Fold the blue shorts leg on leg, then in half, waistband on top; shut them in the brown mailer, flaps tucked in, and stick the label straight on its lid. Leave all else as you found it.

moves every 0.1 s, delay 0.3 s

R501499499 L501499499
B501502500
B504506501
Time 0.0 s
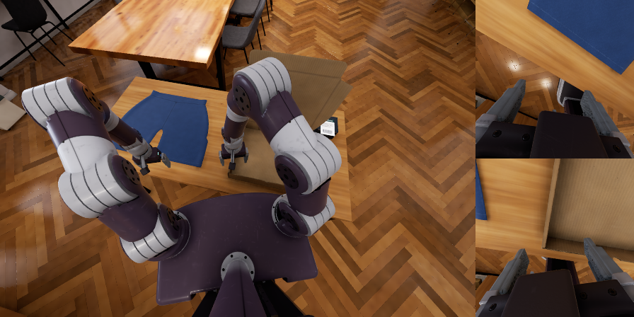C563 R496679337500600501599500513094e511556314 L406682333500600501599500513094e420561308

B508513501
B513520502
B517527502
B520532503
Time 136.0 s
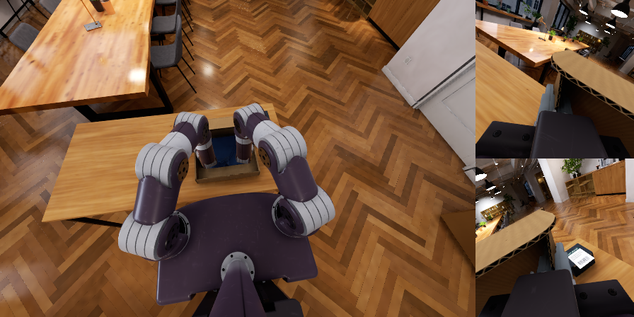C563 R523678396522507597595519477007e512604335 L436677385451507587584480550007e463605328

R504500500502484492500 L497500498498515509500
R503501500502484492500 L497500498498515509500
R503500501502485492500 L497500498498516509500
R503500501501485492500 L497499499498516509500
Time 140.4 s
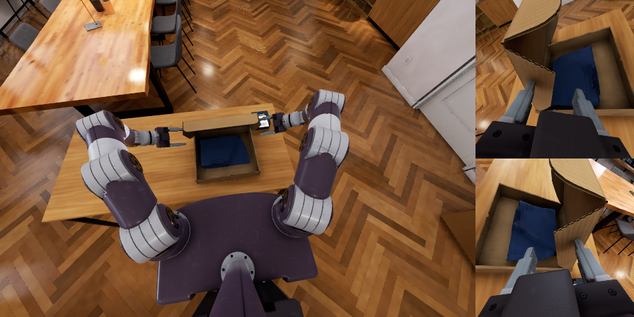C563 R531684388417554511477447581065e566596341 L430683375576555535501553415064e407595320

R502499499504487489500 L498499498500513511500
R502499500504487490500 L498499499500513511500
R501498501504487490500 L499499500501513511500
R500498501504488490500 L500498501501512510500
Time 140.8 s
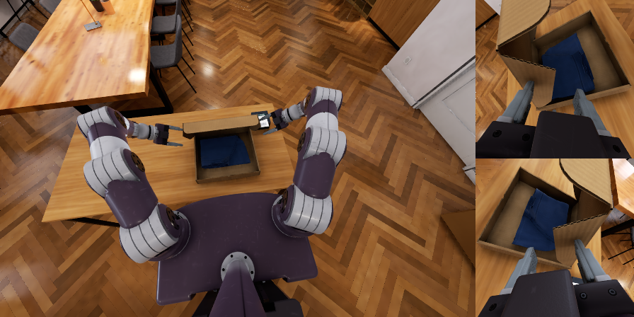C563 R533684388425566500454448572065e563594342 L428683374571567522477552418067e409592322

R500497501504489491500 L500497500500512510500
R499497501503490492500 L501497501500511509500
R498497501502491493500 L501497502500509507497
R497497501502492494500 L502497502500508506500
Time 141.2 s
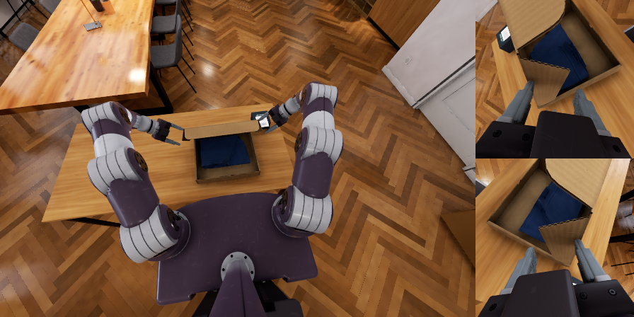C563 R533684389436577492435452559065e559592343 L427683375563577510455547424067e413590324

R497496501502492495500 L503497502500508506500
R496496501501493495500 L504496502500507505500
R495497500501493495497 L504497502500507504500
R496498500501494496500 L505498502499506504500
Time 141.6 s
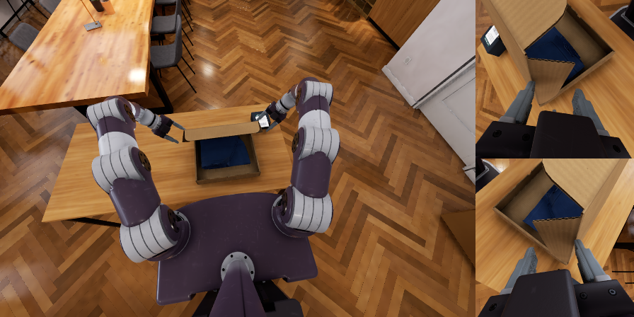C563 R533683390445583487424457549065e555591344 L427682376555583503441542431064e417589325

R496498500501495497497 L506498501499505503496
R496498499501496498500 L506499500500504502500
R496499498501497498500 L506499499500503502500
R496499498 L506499499
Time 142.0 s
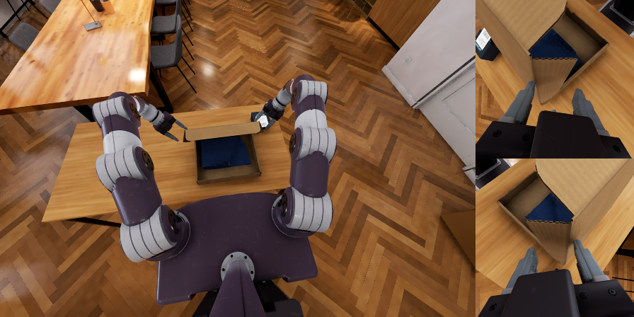C563 R531682391452586483417462541060e552591345 L429681378550586498433538436064e420589327

R496499498 L506499499500501501500
R497499498500499500500 L505500499
R497499498 L505500499500501500500
R497499498 L505500499
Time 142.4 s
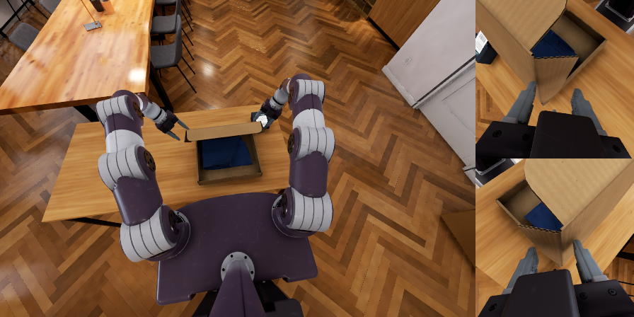C563 R529682391454587482416463539060e550590345 L430681378549587496430536438060e421589328

R497499498 L504500499
R497499498 L503499499
R497499498500500499500 L502499498
L501499498
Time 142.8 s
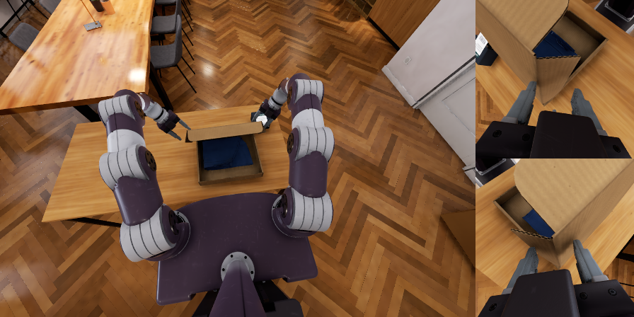C563 R528682391454587482415463538060e549590345 L432681378549587496430536439060e422589328

R498499498 L501499498500501501500
hold
L500499499
hold
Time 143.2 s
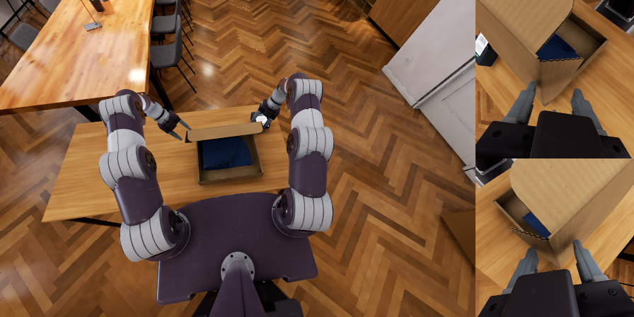C563 R527682391455588482415464538061e548590345 L433681378548588496429536439060e423588328

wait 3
R500499497498500500503 L502500499498499499500
R501499495496500499504 L504501499496498498500
R501499496497500499500 L505501499497498498500
R501500497498500500500 L506501499
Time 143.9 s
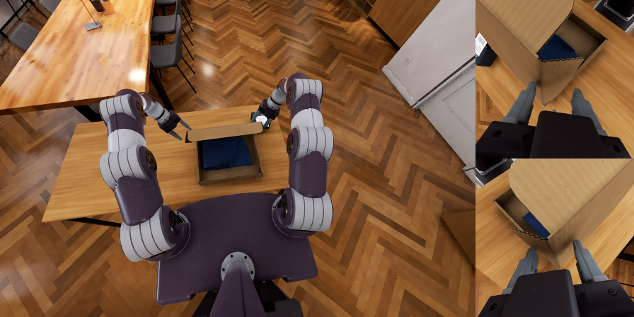C563 R527682391455588482415464538060e548590345 L433681378548588495429535439060e423589328

R501500497 L506500499500499499500
R501500497500500500503 L505499498
R501500497 L504499498500499499500
R501500497 L504500498500499499500
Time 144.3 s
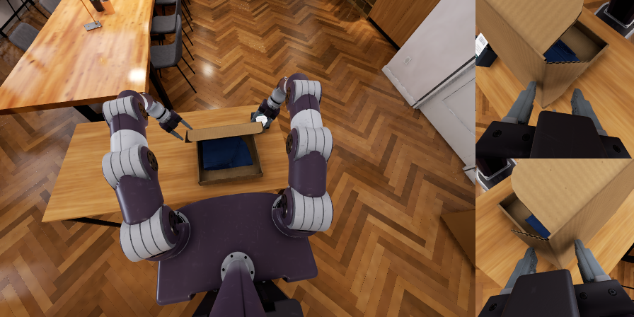C563 R528682389456587478414467539065e548591345 L435682379550586493431535436060e424591329

L504500498500499499500
L504500498501498499500
R500500498 L504500498501498499500
R500500497501500500500 L504500498501498499500
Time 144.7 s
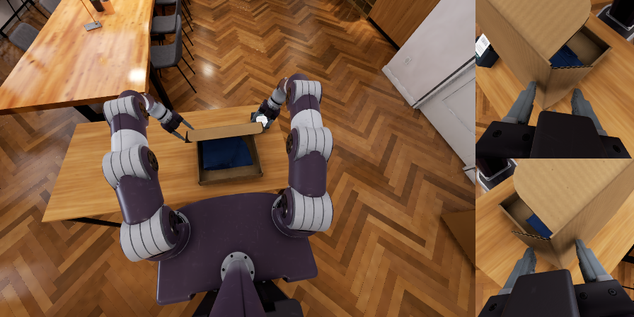C563 R528682389456587478414467539068e549591345 L437682378551586494433536435060e424590329

R500500497501500501500 L504500498500498499500
R500500497500501501500 L504500498500498498500
R499500498500502501500 L504500498501497498500
R498499497500503502497 L504500498501497498500
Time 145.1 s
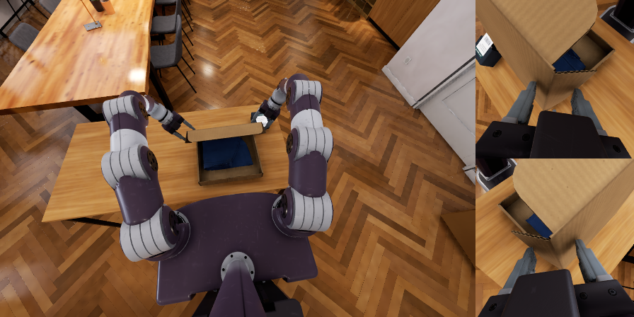C563 R528683389456587478414466539068e549591345 L438682378553585497436537433060e424590329

R498499497500505503500 L505500497501497498500
R498500497500505504500 L506499498501496498500
R497501496500505504500 L505500498501496498500
R497501496500505504497 L505500498500497498500
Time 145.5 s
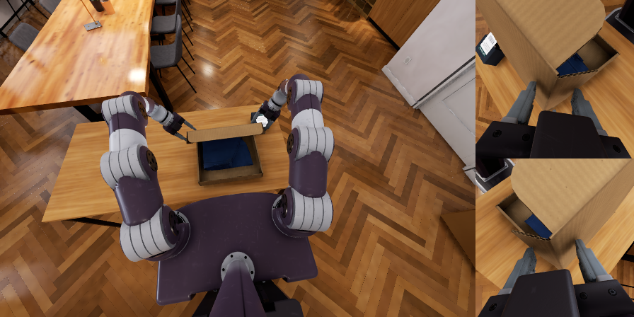C563 R528683388454586479416465541065e549590345 L439682378555584499439539431060e424589328

R497500497500506503500 L505500498500497498500
R496500497500506503500 L505499498501497498500
R496500496500505504500 L504499498501498498500
R496500496500504504497 L504500498501498498497
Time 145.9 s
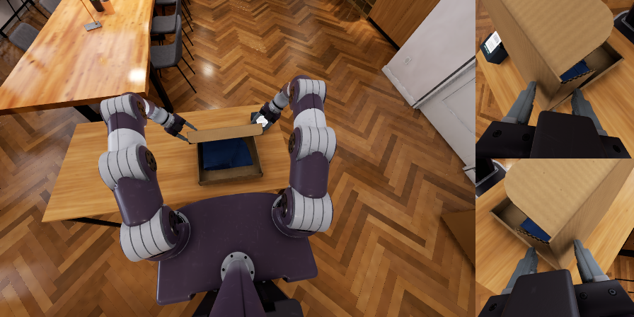C563 R527683388447583484422460548062e551589344 L441683378557582502443541429060e424588328

R497500497500504503500 L504500498
R497500497500503502497 L503500498501498499500
R498500497500502502500 L503500499
R498500497 L502500498
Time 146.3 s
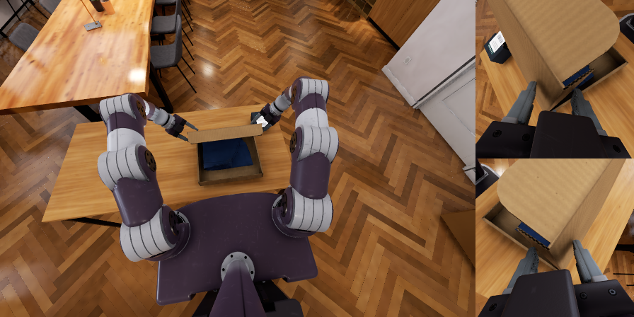C563 R525684387442581488427456553059e552589343 L443683377559581505447544428057e424587327

hold
R498500497
L501500498501500499500
hold
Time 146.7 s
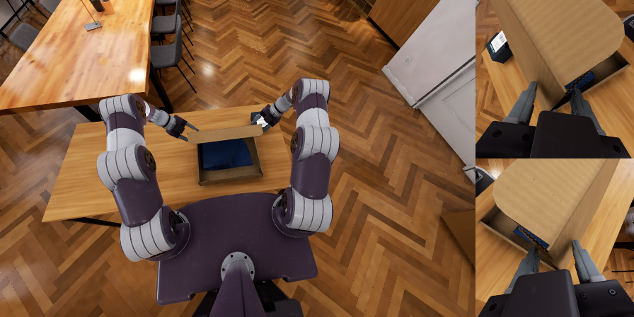C563 R525684386441580489430455555056e552588343 L443683377559580506448544427057e424587327

R499499498 L501499499
hold
hold
R499500498 L501500498
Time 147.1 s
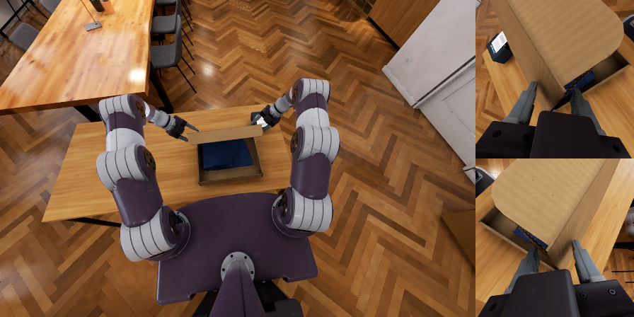C563 R525684386441580489429455555056e552588343 L443683377560580507448545428057e424587327

R499501496501500501500 L501501497
R500502495502500501500 L502502495502500500500
R500503493502500501500 L502503494503500500500
R501505492503500501500 L502505492503500500500
R501506491504500501500 L502506491504500500500
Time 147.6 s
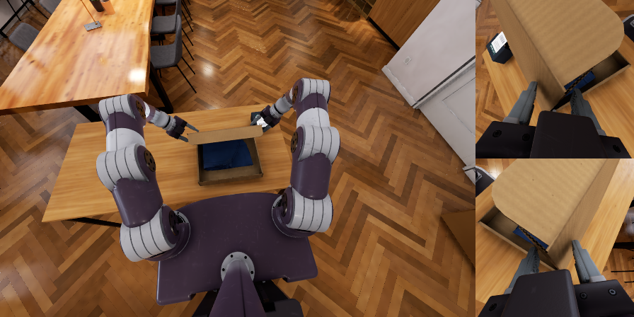C563 R525685385440579490430454554057e552588343 L443684376559580508448546428057e424587327

R501508489504500501500 L502507490505500500500
R501509488505499501500 L502508489505501499500
R501511488505499502500 L502510488506501500500
R501512487506499502500 L502511488506501500500
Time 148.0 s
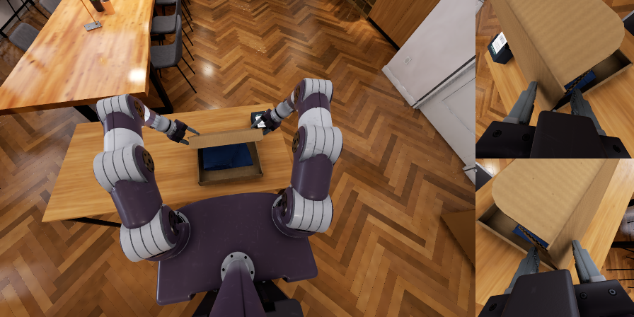C563 R525687382439579495430450552057e554587342 L444687373559580512447550431057e423586326

R501513487506499502500 L503512487506501500500
R502514486506499501500 L503513487507501500500
R502515486507499501500 L503514487507501500500
R502516486507499502500 L503515487507501500500
